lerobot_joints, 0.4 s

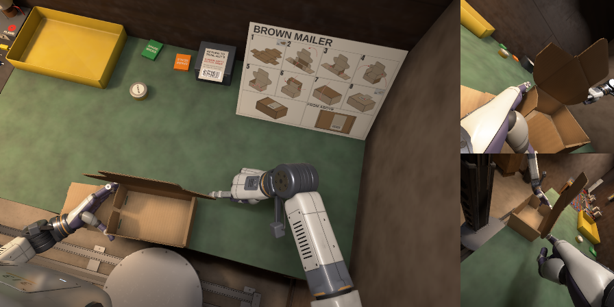R joints 10 60 -27 107 85 -74 -69, 389 -302 1015, 1 -12 -99, -4 99 -12, 0, tips 27 83 88, 27 144 97, 5 40 64, -10 38 58, -21 38 55. L joints -29 16 -18 87 139 -43 -58, 279 38 933, 6 -100 -7, -100 -6 -4, 96, tips -10 24 112, 26 -140 101, 4 -131 118, -15 -130 111, -36 -123 84. Torso joints 925. Base. Camera 208 -292 1871, 32 7 -94, 25 -97 1
{"right_j1.pos": 10.5, "right_j2.pos": 60.2, "right_j3.pos": -27.0, "right_j4.pos": 107.2, "right_j5.pos": 85.4, "right_j6.pos": -73.8, "right_j7.pos": -69.4, "right_grip.pos": 0, "right_thumb_x.pos": 26.6, "right_thumb_y.pos": 83.4, "right_thumb_z.pos": 87.7, "right_index_x.pos": 26.6, "right_index_y.pos": 143.5, "right_index_z.pos": 97.3, "right_middle_x.pos": 5.2, "right_middle_y.pos": 40.1, "right_middle_z.pos": 64.1, "right_ring_x.pos": -10.2, "right_ring_y.pos": 37.5, "right_ring_z.pos": 58.2, "right_little_x.pos": -21.2, "right_little_y.pos": 37.6, "right_little_z.pos": 54.6, "left_j1.pos": -28.8, "left_j2.pos": 15.6, "left_j3.pos": -17.6, "left_j4.pos": 87.0, "left_j5.pos": 139.1, "left_j6.pos": -42.9, "left_j7.pos": -57.6, "left_grip.pos": 100, "left_thumb_x.pos": -10.4, "left_thumb_y.pos": 23.7, "left_thumb_z.pos": 111.5, "left_index_x.pos": 26.4, "left_index_y.pos": -140.1, "left_index_z.pos": 101.3, "left_middle_x.pos": 4.2, "left_middle_y.pos": -131.3, "left_middle_z.pos": 118.3, "left_ring_x.pos": -15.2, "left_ring_y.pos": -129.7, "left_ring_z.pos": 110.7, "left_little_x.pos": -35.8, "left_little_y.pos": -123.2, "left_little_z.pos": 84.1, "t1.pos": 925.2, "forward.pos": 0.0, "left.pos": 0.0, "turn_left.pos": 0.0}

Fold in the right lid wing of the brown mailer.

{"right_j1.pos": -3.9, "right_j2.pos": 66.8, "right_j3.pos": -21.8, "right_j4.pos": 114.9, "right_j5.pos": 87.5, "right_j6.pos": -61.0, "right_j7.pos": -64.2, "right_grip.pos": 0, "right_thumb_x.pos": 26.9, "right_thumb_y.pos": 83.3, "right_thumb_z.pos": 87.7, "right_index_x.pos": 28.0, "right_index_y.pos": 146.3, "right_index_z.pos": 92.7, "right_middle_x.pos": 5.3, "right_middle_y.pos": 39.6, "right_middle_z.pos": 64.5, "right_ring_x.pos": -10.3, "right_ring_y.pos": 36.9, "right_ring_z.pos": 58.8, "right_little_x.pos": -20.2, "right_little_y.pos": 37.3, "right_little_z.pos": 55.1, "left_j1.pos": -28.1, "left_j2.pos": 15.8, "left_j3.pos": -17.9, "left_j4.pos": 85.4, "left_j5.pos": 139.8, "left_j6.pos": -43.3, "left_j7.pos": -55.9, "left_grip.pos": 100, "left_thumb_x.pos": -23.4, "left_thumb_y.pos": 18.7, "left_thumb_z.pos": 109.0, "left_index_x.pos": 24.4, "left_index_y.pos": -133.1, "left_index_z.pos": 108.3, "left_middle_x.pos": 3.8, "left_middle_y.pos": -132.5, "left_middle_z.pos": 118.5, "left_ring_x.pos": -15.2, "left_ring_y.pos": -128.6, "left_ring_z.pos": 111.7, "left_little_x.pos": -40.6, "left_little_y.pos": -118.9, "left_little_z.pos": 90.2, "t1.pos": 924.7, "forward.pos": 0.0, "left.pos": 0.1, "turn_left.pos": 0.0}
